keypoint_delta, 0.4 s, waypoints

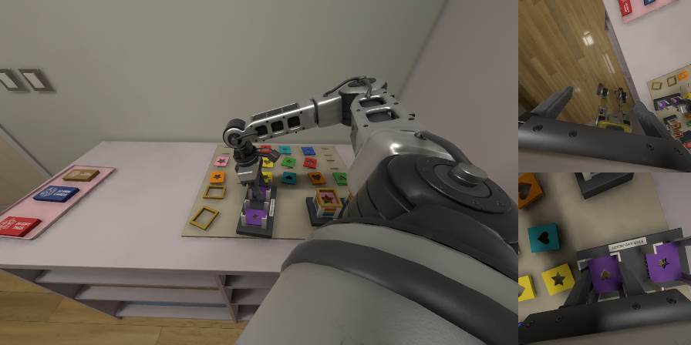R 7 406 394, 31 95 -4, -15 1 -99, 50. L -470 -24 41, 0 100 0, 64 0 77, 110. Base. Head -50 40. Camera 1316, 0 64 77, 100 0 0

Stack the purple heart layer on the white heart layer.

R500501500503500521497500479 L500500500 B500500500
